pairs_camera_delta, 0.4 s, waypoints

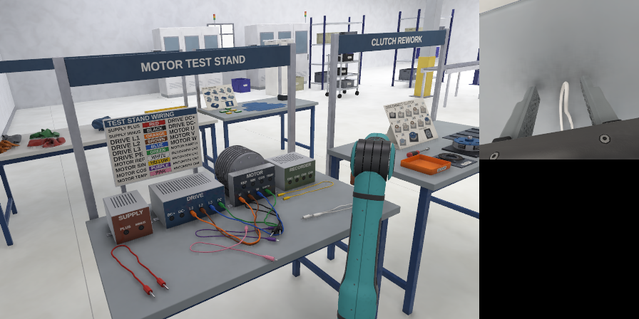R 598 178 1529, -14 96 24, 47 27 -84, 50. Base. Camera 735, -5 -94 -33

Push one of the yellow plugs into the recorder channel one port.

position x=-26 y=-61 z=-36 rotation rx=+0.6 ry=+0.4 rz=-1.3
